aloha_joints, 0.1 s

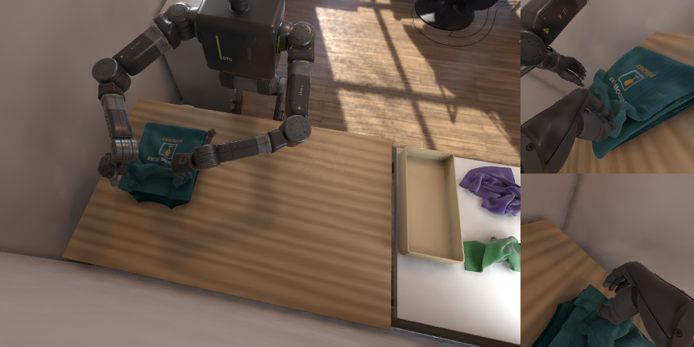R joints 82 36 -85 72 -132 103 -68, 585 -341 139, 0 -2 -100, 19 -98 3, 34, tips 15 23 124, 21 71 125, 4 71 125, -12 72 122, -28 74 109. L joints 73 12 -73 74 92 -59 -35, 494 -104 137, 0 -12 -99, -4 99 -12, 0, tips 16 -37 125, 22 -52 126, 5 -52 126, -12 -47 121, -27 -49 109. Torso joints 311. Base. Camera 840 287 1070, -39 -11 -92, -24 97 -1
[1.269, 0.202, -1.274, 1.288, 1.609, -1.032, -0.609, 0.00, 0.016, -0.037, 0.125, 0.022, -0.052, 0.126, 0.005, -0.052, 0.126, -0.012, -0.047, 0.121, -0.027, -0.049, 0.109, 1.438, 0.626, -1.480, 1.265, -2.311, 1.805, -1.193, 0.35, 0.015, 0.023, 0.124, 0.021, 0.071, 0.125, 0.004, 0.071, 0.125, -0.012, 0.072, 0.122, -0.028, 0.074, 0.109, 0.311, 0.000, 0.000, 0.000]

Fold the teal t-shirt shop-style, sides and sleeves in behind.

[1.269, 0.203, -1.274, 1.288, 1.609, -1.032, -0.609, 0.00, 0.020, -0.076, 0.105, 0.019, -0.029, 0.115, 0.005, -0.039, 0.120, -0.012, -0.047, 0.121, -0.027, -0.049, 0.109, 1.447, 0.707, -1.469, 1.331, -2.287, 1.774, -1.256, 0.35, 0.015, 0.023, 0.124, 0.021, 0.071, 0.126, 0.004, 0.071, 0.126, -0.012, 0.072, 0.122, -0.028, 0.074, 0.109, 0.311, 0.000, 0.000, 0.000]
